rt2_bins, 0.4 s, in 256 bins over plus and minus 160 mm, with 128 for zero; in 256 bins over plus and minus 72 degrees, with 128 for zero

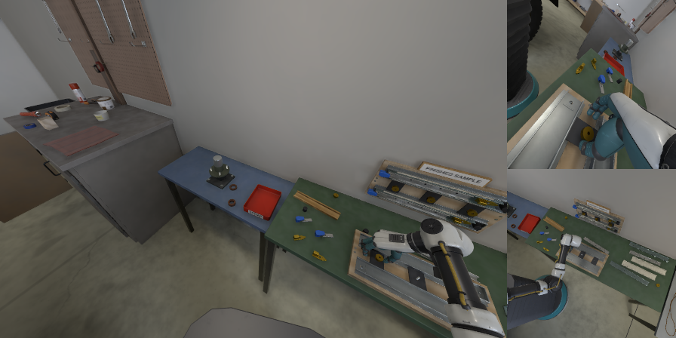R 441 -376 41, -1 0 -100, 34 94 0, 48, tips 14 14 124, 24 78 125, 6 77 125, -10 40 66, -21 39 59. Base. Camera 76 12 698, 75 16 -64, 20 -98 0

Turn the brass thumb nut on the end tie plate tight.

0 129 127 128 128 128 128 137 129 130 128 128 128 128 128 128 128 128 128 128 128 128 128 128 128 128
